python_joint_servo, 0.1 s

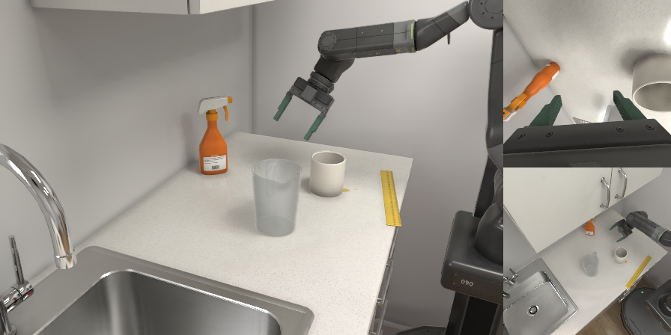R joints 87 26 74 28 58 -101, 117 -569 155, 42 -37 -83, 4 92 -39, 90. Torso joints 406. Camera 1187 -130 558, -80 -43 -42, -47 88 0
arm.servo_j([1.524, 0.451, 1.299, 0.488, 1.008, -1.759])
arm.gripper.move(0.090)
torso.move(0.406)

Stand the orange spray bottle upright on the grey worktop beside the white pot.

arm.servo_j([1.562, 0.475, 1.260, 0.573, 1.018, -1.677])
